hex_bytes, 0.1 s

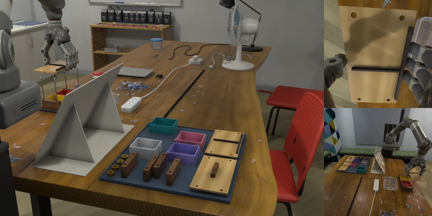R -481 420 1709, 1 100 1, 94 0 -34, 105, tips 0 -69 175, 30 59 178, 0 59 178, -30 59 178. Base. Camera 609, 0 35 94, 100 0 0

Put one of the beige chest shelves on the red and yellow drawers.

7AC87281F800800800692800800800800800800800800800800800800800800800
